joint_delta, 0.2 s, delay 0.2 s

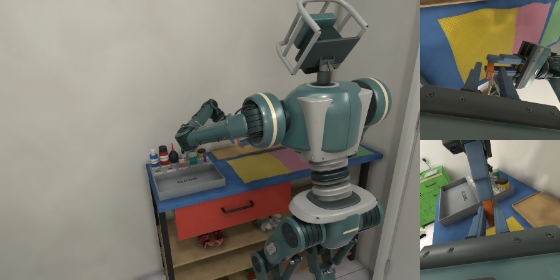R joints 28 18 -49 99 65 -35 -32, 467 101 123, 34 90 -27, 93 -36 0, 15. L joints 63 39 -60 86 101 -88 21, 476 122 149, -20 -53 -82, -30 -77 57, 32. Torso joints 386. Base. Camera -745 644 685, 88 -28 -37, -33 -94 -6

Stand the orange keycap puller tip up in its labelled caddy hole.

R500500500500500500500497 L497499499501498503500500 B500500500
